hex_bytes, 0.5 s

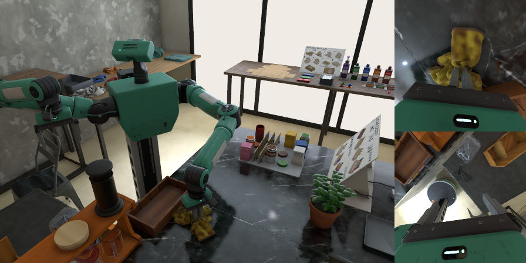R -513 509 857, 0 100 0, -87 0 -49, 110. L -23 830 780, 0 100 -1, -88 -1 -47, 8. Base. Camera 863, -1 49 87, 100 3 0

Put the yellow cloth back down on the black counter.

7F97F57FA80080080000051F2FF7E8800800800F67800800800
